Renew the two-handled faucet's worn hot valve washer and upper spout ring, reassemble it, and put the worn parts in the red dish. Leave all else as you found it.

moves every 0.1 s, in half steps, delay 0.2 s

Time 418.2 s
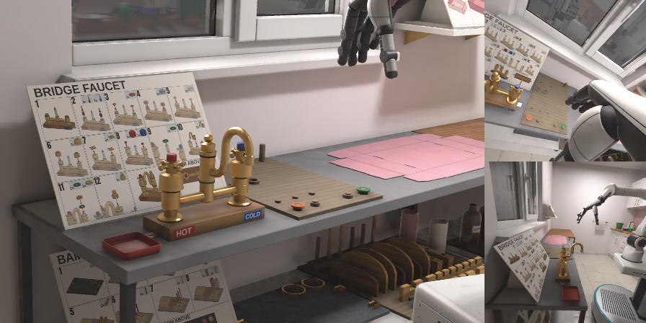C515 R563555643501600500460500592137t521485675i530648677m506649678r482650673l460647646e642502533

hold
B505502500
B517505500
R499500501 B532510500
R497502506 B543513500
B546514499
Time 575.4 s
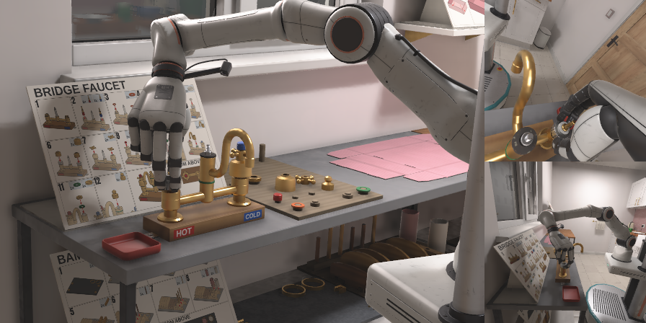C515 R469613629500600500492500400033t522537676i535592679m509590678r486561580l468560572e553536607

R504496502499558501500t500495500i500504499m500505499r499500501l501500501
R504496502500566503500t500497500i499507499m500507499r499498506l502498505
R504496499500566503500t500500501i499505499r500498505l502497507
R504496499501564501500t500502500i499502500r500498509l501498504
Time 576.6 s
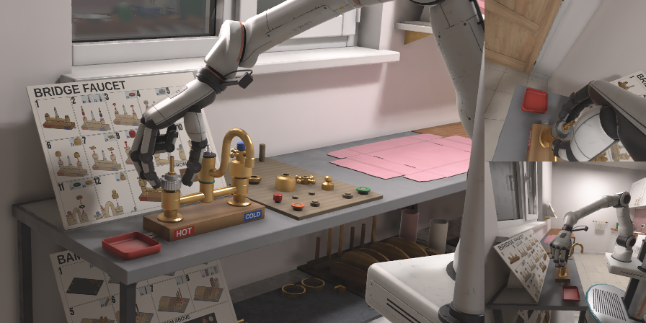C515 R469613630501600498401500485042t522535676i534598678m509598678r486558594l469557582e582508588

R503498497503544500500l501499501
R502498496503538500500l501499501
R503498497503536500500
R501496499503536500500
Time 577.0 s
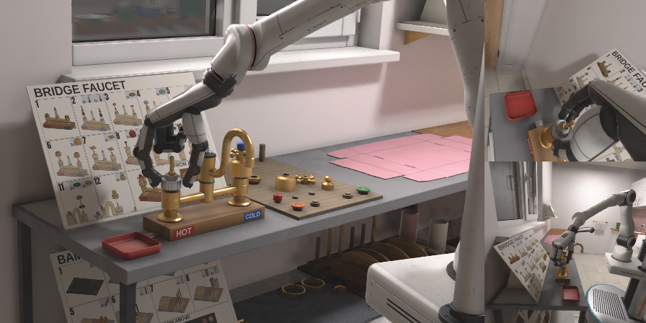C515 R470613629500600499402500521042t522535676i534598678m509598678r486557594l469556584e585505583

R501498499501534499500
R501498499501534499500
R501498499501534499500
R503498497501538499500
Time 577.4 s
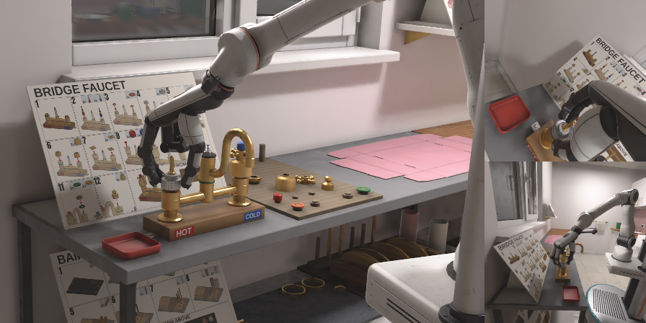C515 R470613629500600499410500543042t522535676i534598678m509598678r486557594l470555584e586504581

R503500500501542499500
R503498500503544500500
R503498500504552499500
R501498499503560497500
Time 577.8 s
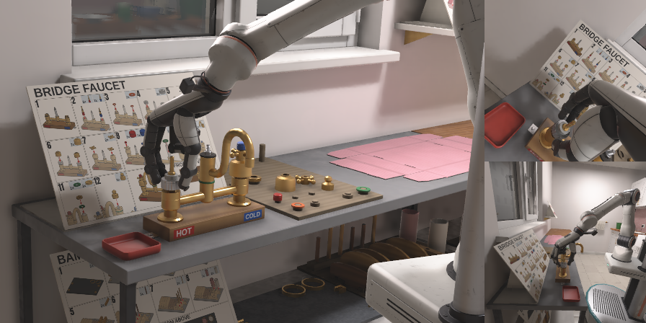C515 R470613629500600498428501570042t522535676i534598678m509598678r486557594l470555584e585505578

R501500499501564499500
R501498499501566499500
R501500499503566497500
R501500499502566496500
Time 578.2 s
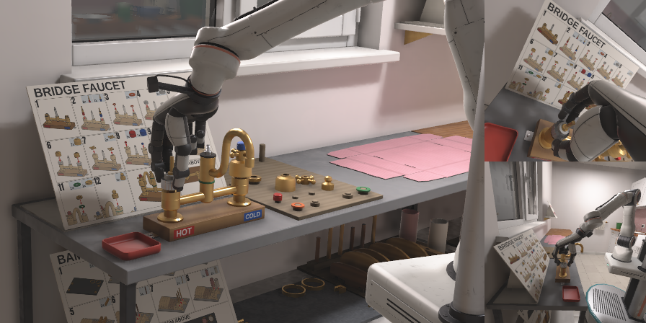C515 R470613629499600499460501592042t522535676i534598678m509598678r486557594l470555584e580506577

R501500499500566497500
R503500500500564497500
R503502497500554497500
R503502497500540497500
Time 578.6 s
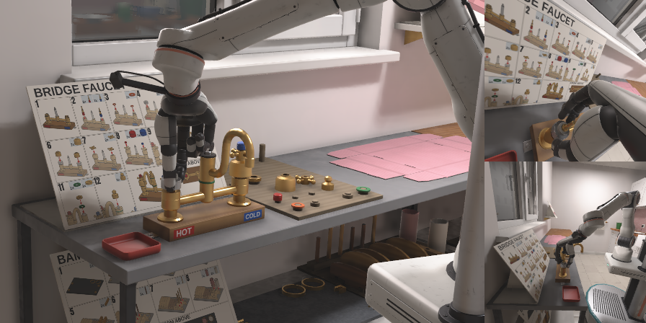C515 R470613629499600500515500599042t522535676i534598678m509598678r486557594l470555584e565514577

R501500499500524497500
hold
hold
hold
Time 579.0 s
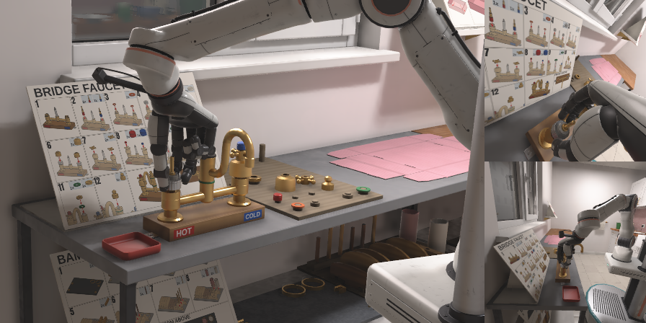C515 R470613629500600500540500592042t522535676i534598678m509598678r486557594l470555584e559519578

Rt500501500i500498500m500499500
R503498500t500504500i500495500m500496500
hold
R503498500499496501500t499504500i500495500m500496500
R504498502499484501500t499498500i500495500m500496500
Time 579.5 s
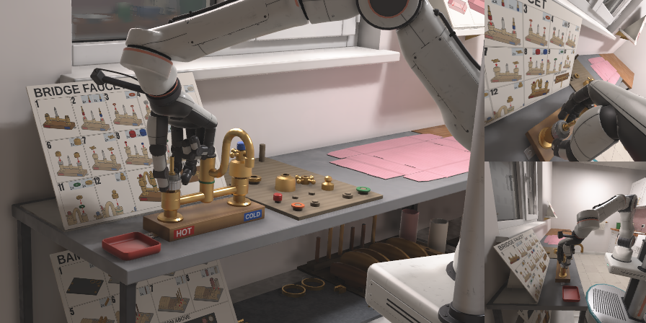C515 R470613629500600500539500592039t522536676i534596678m509597678r486557594l470555584e558519578

R504498502500472500500i499500500m500496500
R504498502501454501500i500501500m500496500
R503496500501440501500m500496500
R503494500501436501500m500496500
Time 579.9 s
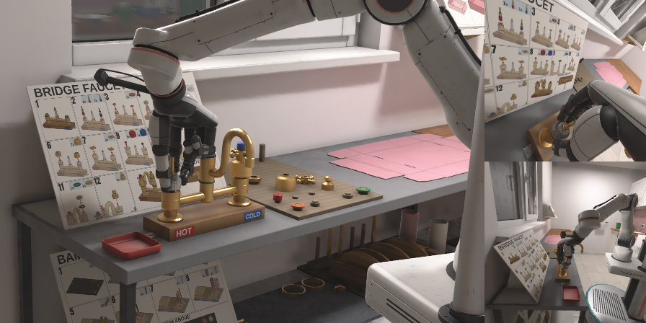C515 R470613629500600499529500596035t521535677i534592678m509591678r486557594l470555584e562517578

R501496499500434503500m500496500
R501496499500434503500t500504499i500497499m500500499
R501496499500434503500t501509499i499495499m500498499r500501497l500501497
R500496497500436503500t501513497i499493498m500496498r500500496l501501496
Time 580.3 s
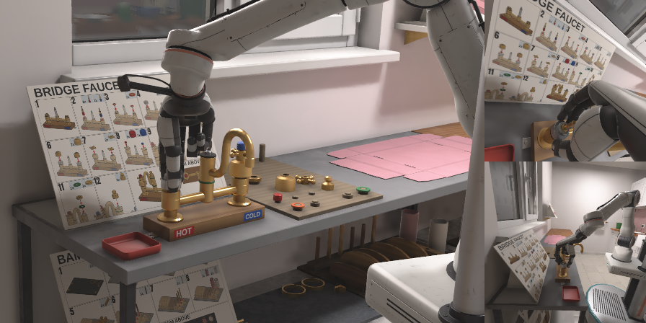C515 R470613630501600500476500597034t521535676i534593678m509587678r486557594l470555584e577508577

R501496499499436501500t501511498r500500496
R501496499497444503500m500495498r500500496l501501496
R501496499498452504500t501509498r500500496
R501496499498458504500r500501496l500501497
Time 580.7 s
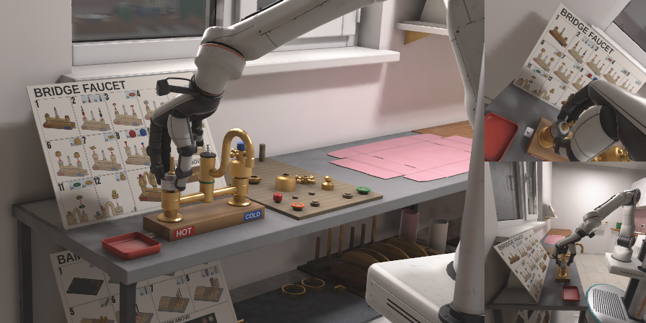C515 R470613630502600500434501575030t521539676i534592678m508588677r486557590l470556580e584505578

R501496499499462501500r500501496l500501497
R503496497499464501500
R503496497499466501500r500501496l500501497
R503496497497466503500
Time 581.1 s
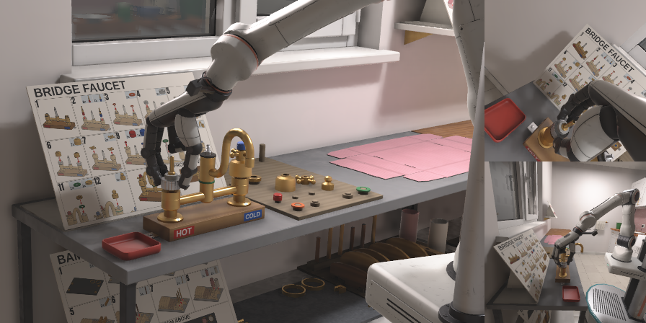C515 R470613630501600500416501554030t521539676i534592678m508588677r486558585l470558576e586504580

R503496497497464503500m500494498r499501497l500501497
R502496496499464501500
R502496496497464500500i499492498r499502499
R503496497497460500500
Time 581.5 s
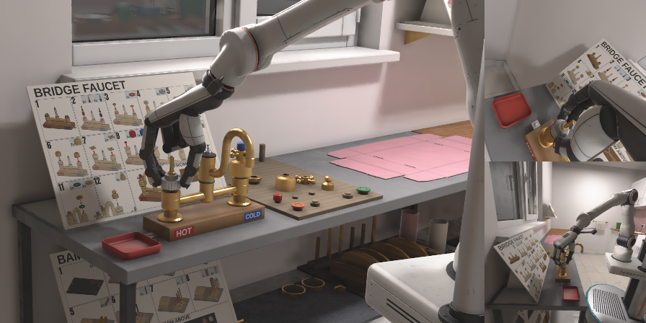C515 R470613630500600501404500529030t521539676i534592678m508588678r486558581l469559573e586505582

R503494497496454501500
R502494496496448501500r500502499
R502496496497440500500
R504494496497436500500
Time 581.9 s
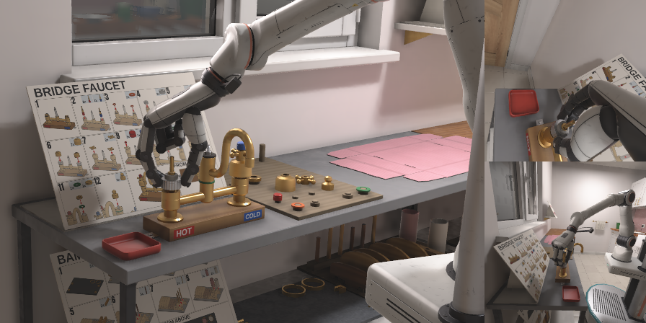C515 R469613630500600501400500494030t521539676i534592678m508588678r486560580l469559572e582507588

R504494496497434500500
R504496496497436500500
R504496496496436498500
R504494496496434498500
